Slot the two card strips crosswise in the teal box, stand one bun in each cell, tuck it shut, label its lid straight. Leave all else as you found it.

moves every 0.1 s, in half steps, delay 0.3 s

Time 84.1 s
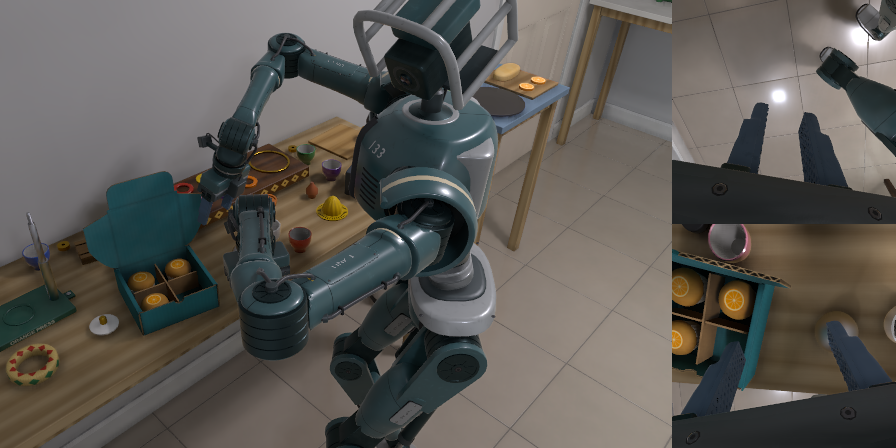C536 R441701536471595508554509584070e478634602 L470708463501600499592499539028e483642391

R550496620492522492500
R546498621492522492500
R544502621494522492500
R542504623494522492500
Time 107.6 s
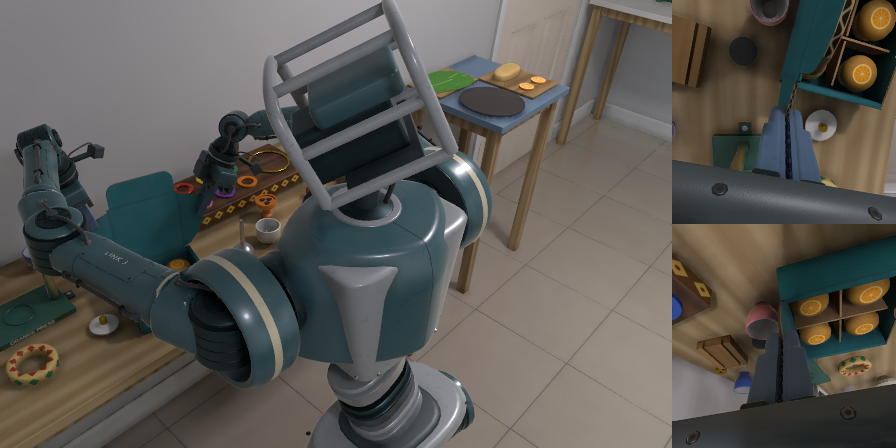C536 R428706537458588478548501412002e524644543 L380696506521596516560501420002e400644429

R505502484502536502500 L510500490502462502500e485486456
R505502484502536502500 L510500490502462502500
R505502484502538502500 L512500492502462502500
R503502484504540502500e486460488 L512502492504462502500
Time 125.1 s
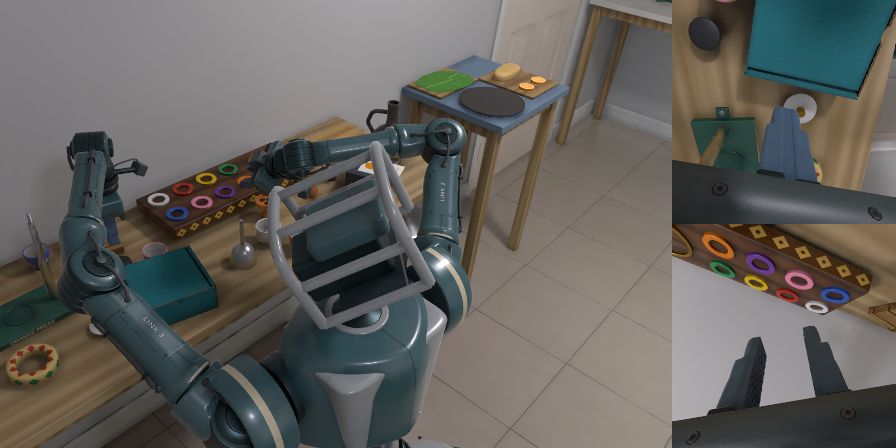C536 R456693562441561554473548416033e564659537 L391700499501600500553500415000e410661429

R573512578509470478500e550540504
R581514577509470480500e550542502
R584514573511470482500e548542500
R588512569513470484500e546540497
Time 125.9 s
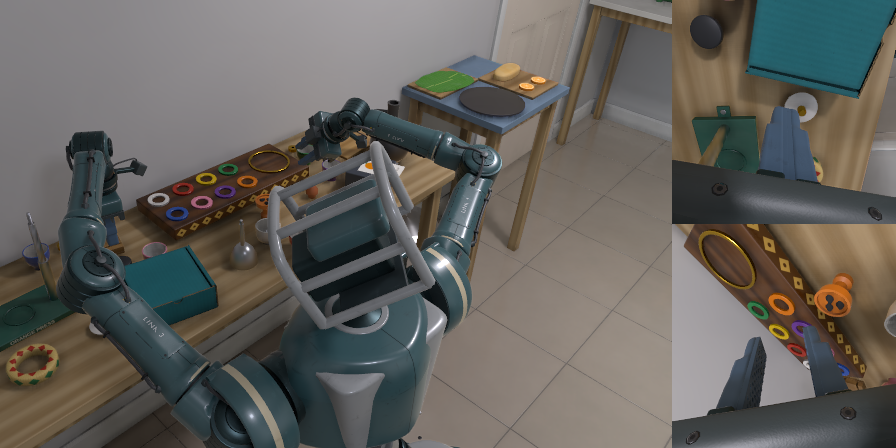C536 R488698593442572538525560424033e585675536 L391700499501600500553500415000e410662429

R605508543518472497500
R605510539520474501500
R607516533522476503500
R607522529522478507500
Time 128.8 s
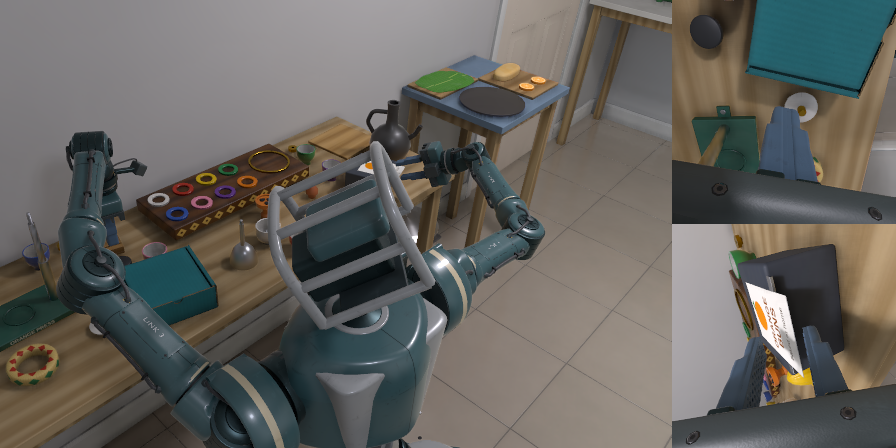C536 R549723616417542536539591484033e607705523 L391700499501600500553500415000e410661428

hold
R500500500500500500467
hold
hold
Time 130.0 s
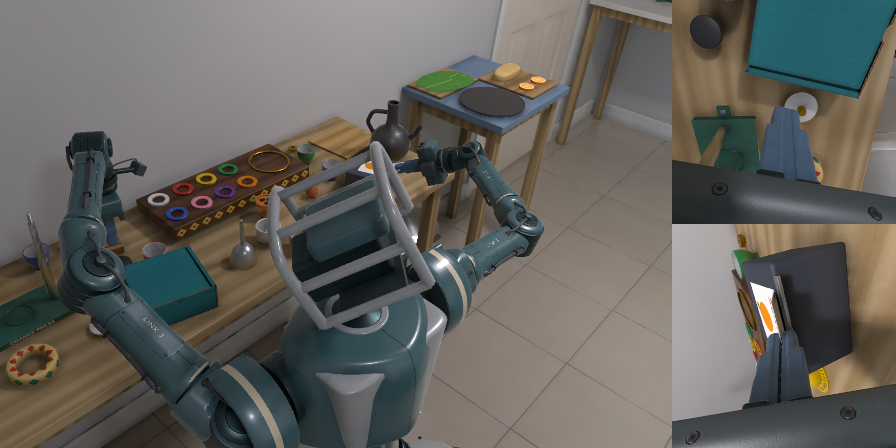C536 R548722616417541536538591484000e607704523 L391700499501600500553500415000e410661428

R502478498
R502468498
R498458500
R490448500
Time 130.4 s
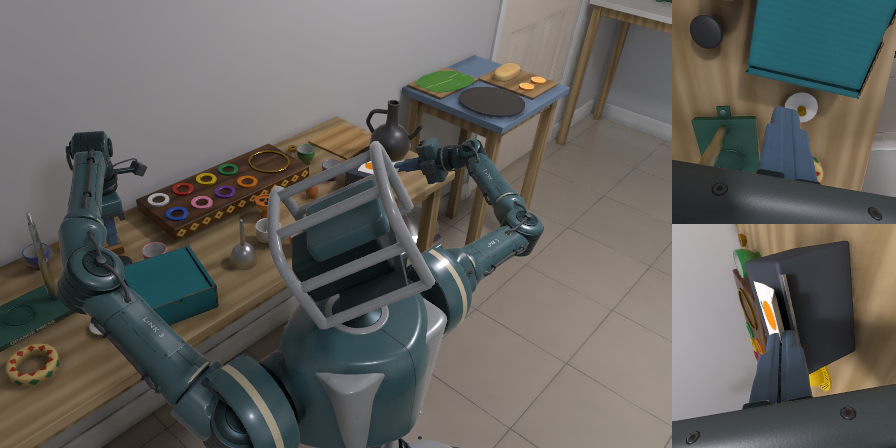C536 R548720616417542536539591484000e607704523 L391700499501600500553500415000e410661428

R482444499
R464442497500502500500
R446444496500504500500
R426450490500504500500
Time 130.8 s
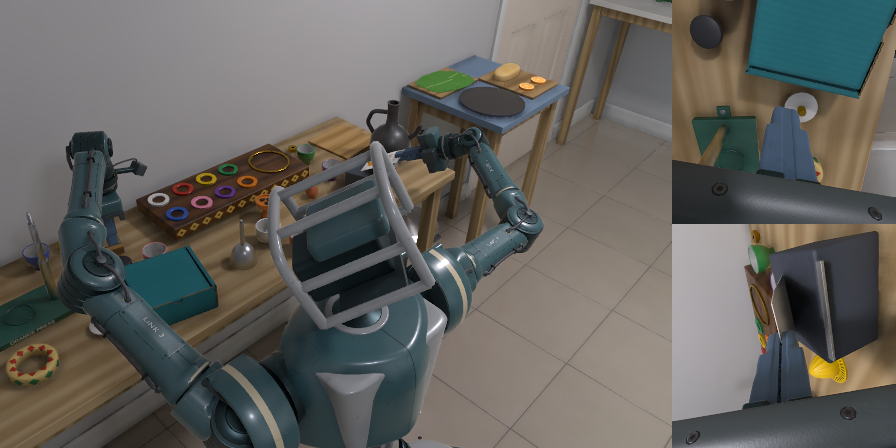C536 R546709616417542536539591484000e606701524 L391700499501600500553500415000e410661428

R412456487500506500500
R399466481500508500500
R393472473500508500500
R393482465500508500500
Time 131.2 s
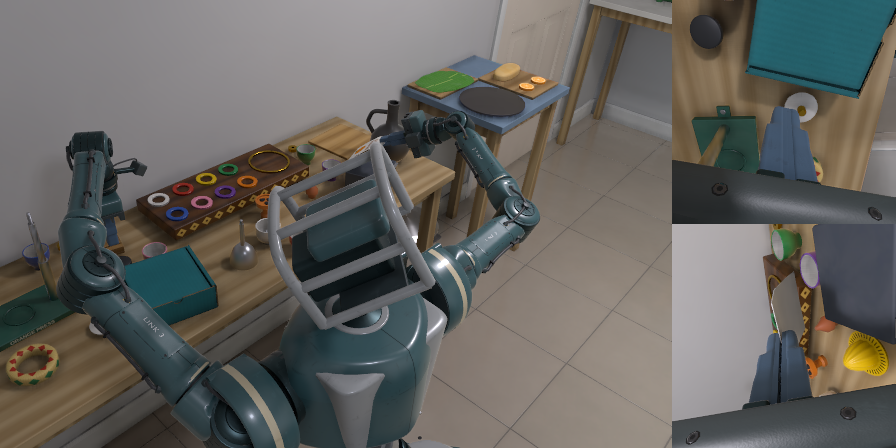C536 R531698615418542539539591483000e603696527 L391700499501600500553500415000e410661429

R395488459500508500500
R398494455500510500500
R400496449500510500500
R402498441500512500500
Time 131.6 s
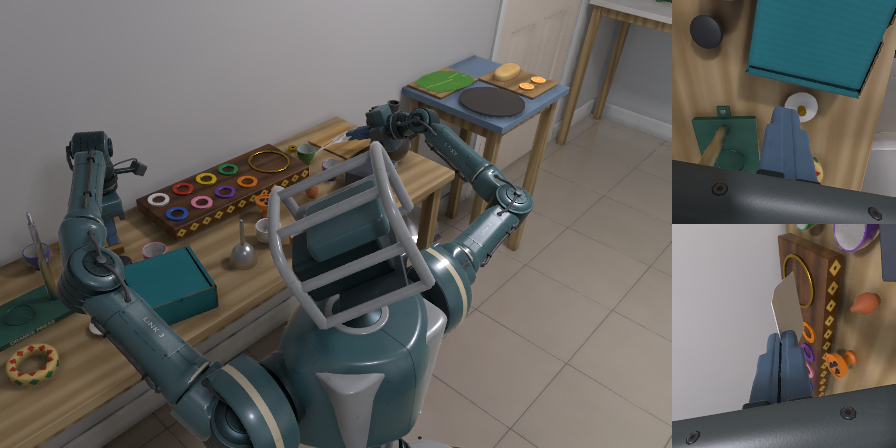C536 R508693609421543544538590481000e599690531 L391700499501600500553500415000e410661429

R406498437500512502500
R412498433500512502500
R416498429498512500500
R417496423500514500500e446448514
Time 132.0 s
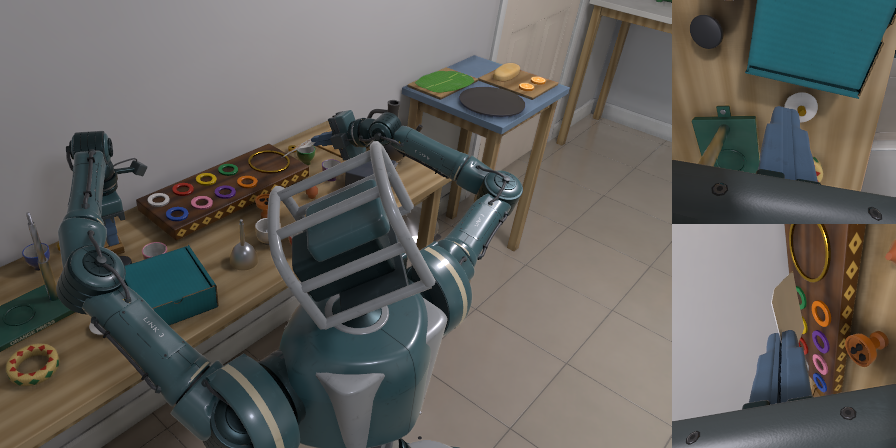C536 R486692597424542550536591478000e592684534 L391700499501600500553500415000e410661429

R421496419500514502500
R427496416500514502500
R429500414498514502500
R431502410500514502500e412450503
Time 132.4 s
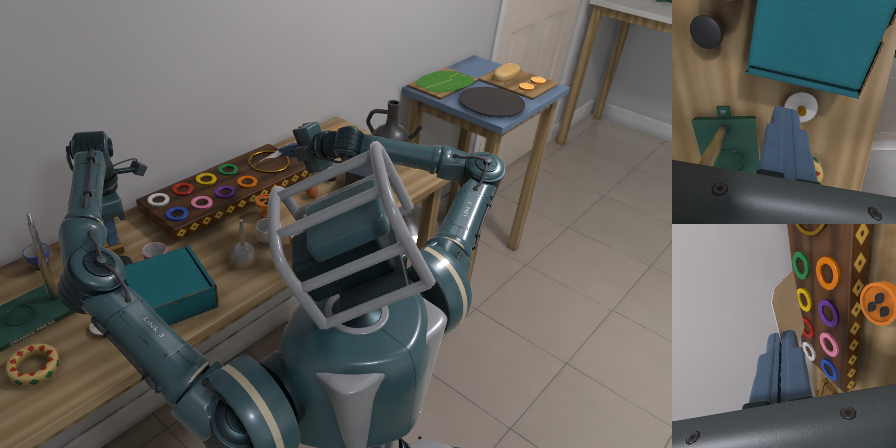C536 R468692581429542556534591475000e580674538 L391700499501600500553500415000e410661429

R433502408500512500500
R437502406500512500500
R439506404498514500500
R441508404500514502500e387456470
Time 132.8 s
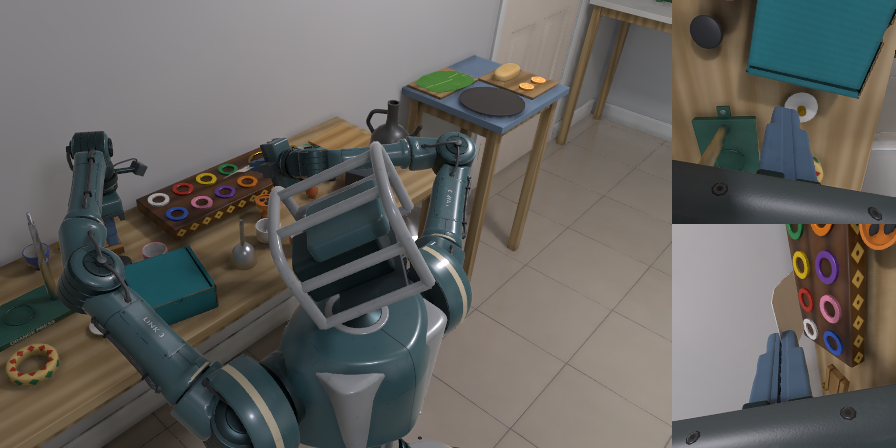C536 R452692562435542563531591472000e562664539 L391700499501600500553500415000e410662429

R443512402500512500500
R445514400500512500500
R447516400500512500500
R447516400500510500500
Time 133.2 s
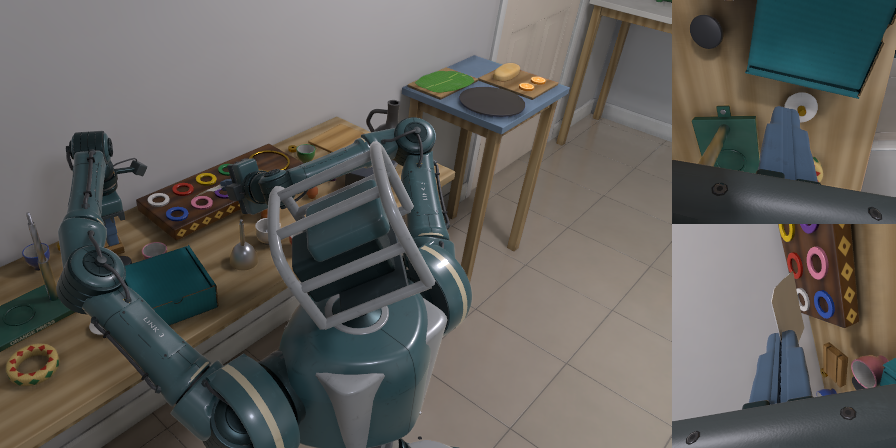C536 R439693542441542569528591469000e538655534 L391700499501600500553500415000e410661429

R449518400500510500500e398492429
R451520402500510502500e405494421
R455520405500508502500e417496417
R461518421500506500500
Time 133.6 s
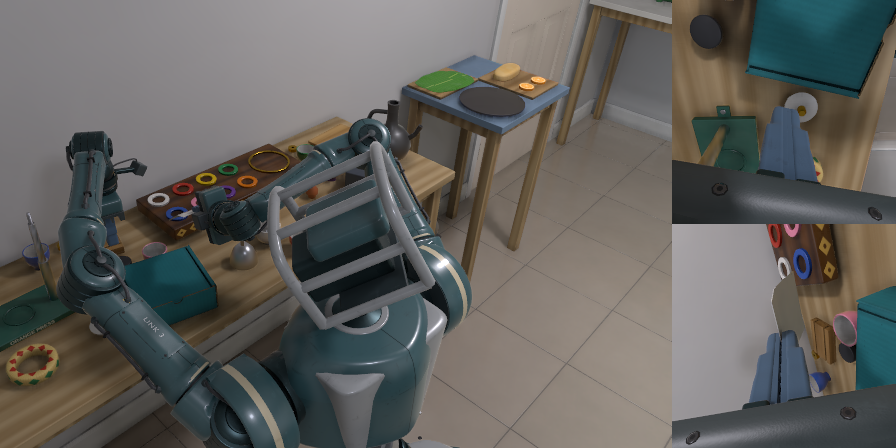C536 R427697521447542574525591466000e514652522 L391700499501600500553500415000e410661429

R470514437500506500500
R479510457
R487506472
R494502488500500500500
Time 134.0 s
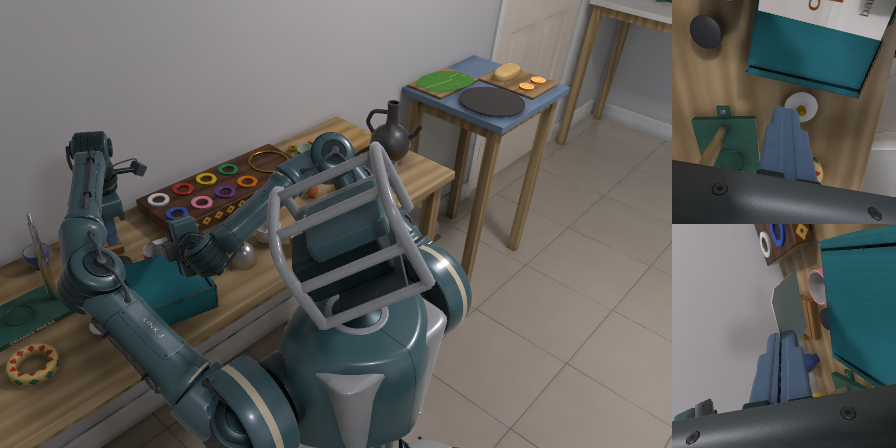C536 R418701504452542577523591465000e498653507 L391700499501600500553500415000e410661429

hold
R500500500
hold
hold
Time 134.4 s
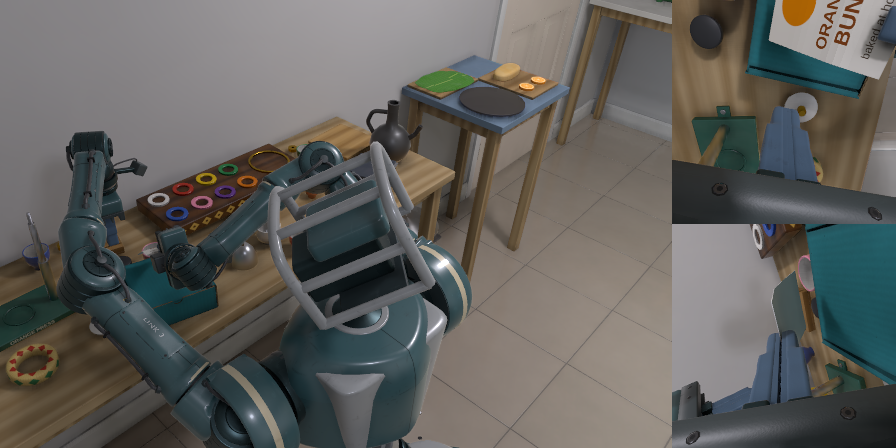C536 R416702500452542577522591465000e495654504 L391700499501600500553500415000e410661429

hold
R500504500
R500508500
R498516500
R498522500
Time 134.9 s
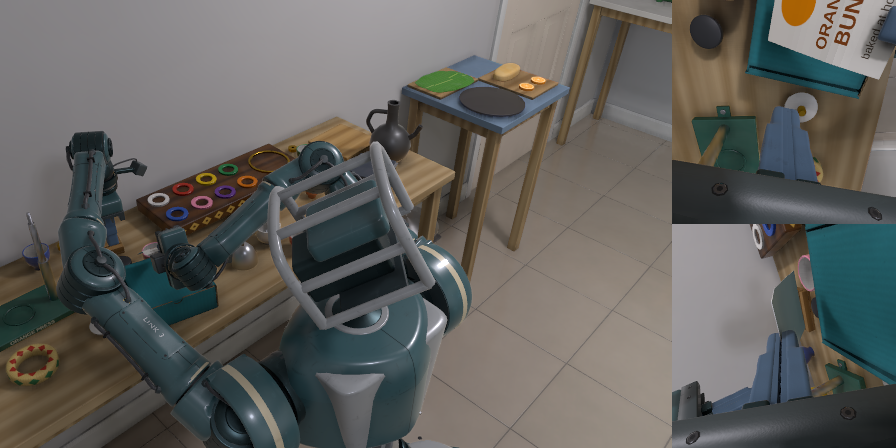C536 R416702500452542577522591465000e495654504 L391700499501600500553500415000e410661429

R500528498 L502504504
R502532498498498502500 L506508506
R502530496 L512518512
R504526496 L519528519
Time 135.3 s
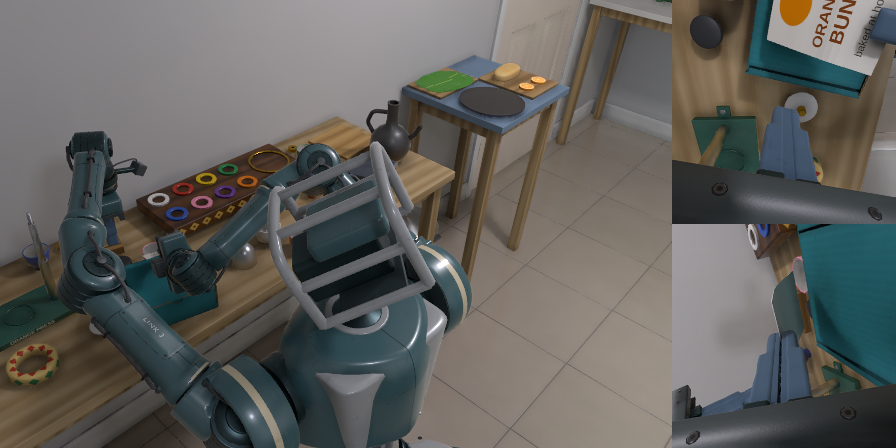C536 R416706500452542577522591465000e494656504 L391701499501600500553500415000e410662429

R506526492 L527540527500502500500e505508516
R506524492 L531546531e507510520
R506524490 L533550535e507516524
R506524490 L533550535e507520526
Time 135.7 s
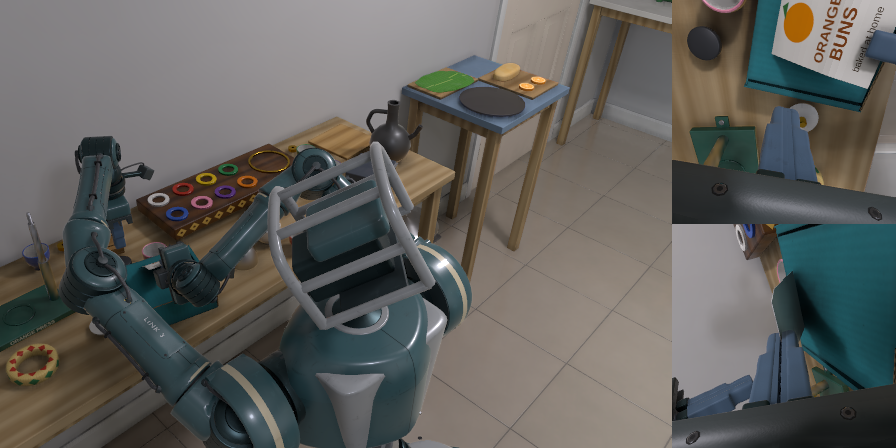C536 R416712499451542576522591464000e492659504 L395706503501600500553500415000e410663431

R506524492 L533550533e509518526
R506526492 L529548529500500502500
R504524494 L523544525
R504520496500500500510 L517540519
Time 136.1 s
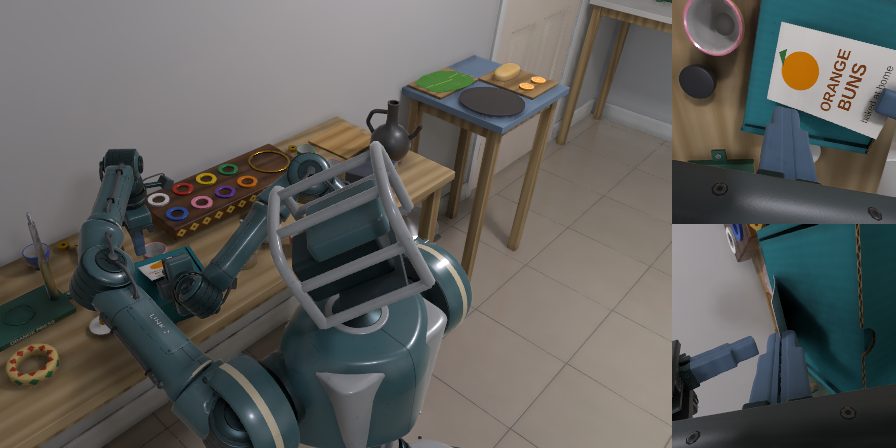C536 R417718497451542576522591464000e490661503 L403717510501600500553500415000e412667436

R502516498500500500509 L510532510
R502512498 L504526504
L500518502
R502500498 L500512500
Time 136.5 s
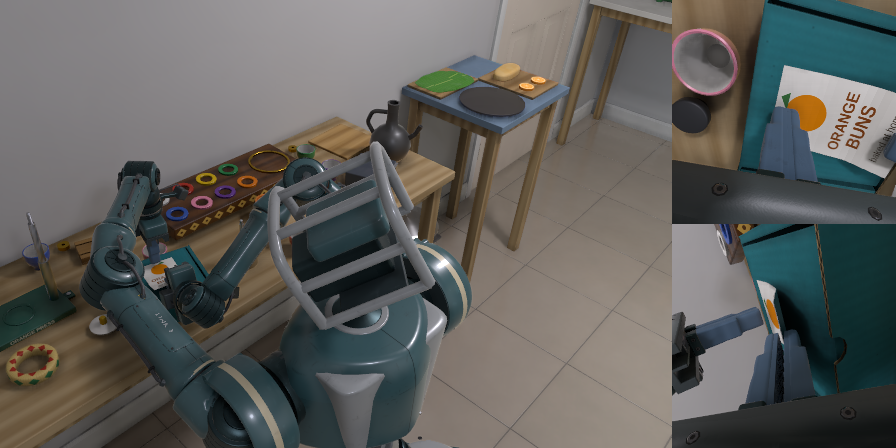C536 R418722496451542576522591464009e488663503 L407726514500600500553500415000e413671440

R502498496 L500514500
R506498490
R509496484
R513494480
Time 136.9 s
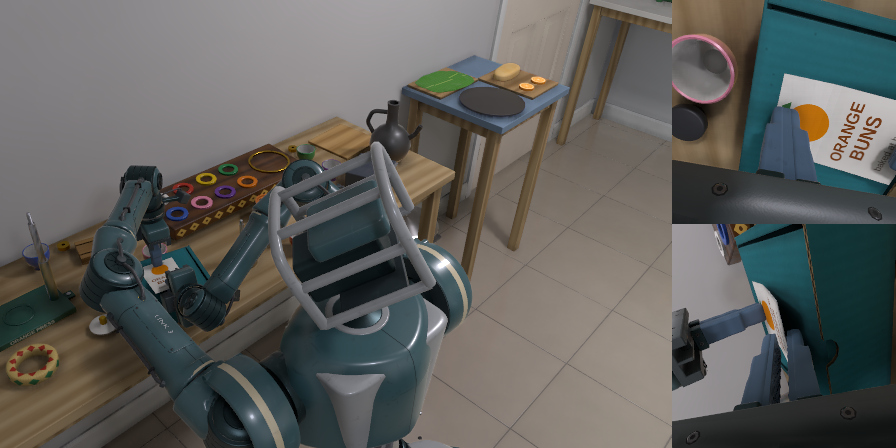C536 R419723495451542576522591464008e488663503 L407727514500600500553500415000e412671439

R517494475
R519498473
R515500475
R513500480
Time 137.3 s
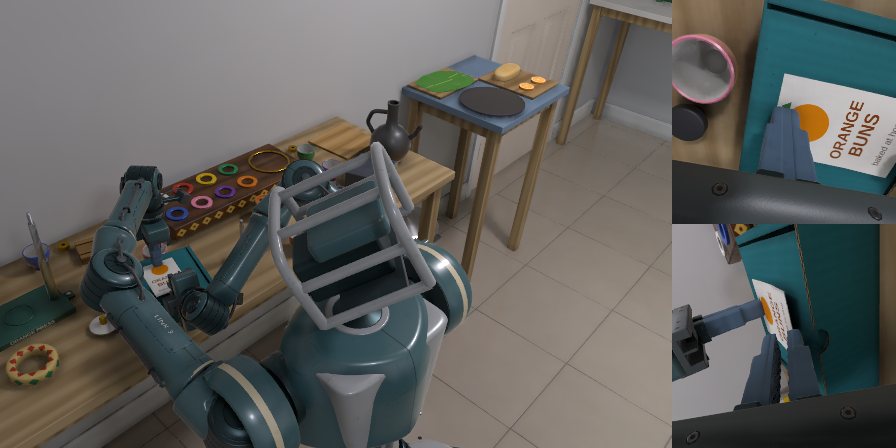C536 R422721491451542576522591464008e488662501 L407727514500600501553501415000e412671439

R510500486
R506502492
hold
hold
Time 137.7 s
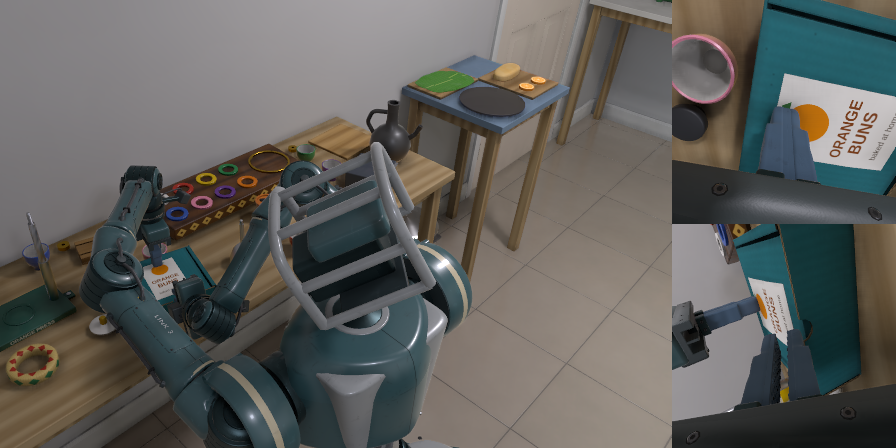C536 R424721486451542576522591464008e487662499 L407727514500600501553501415000e412672439

R498500500
hold
R500502500500500500492
R500504500
R500510498
R502518498 L500512500
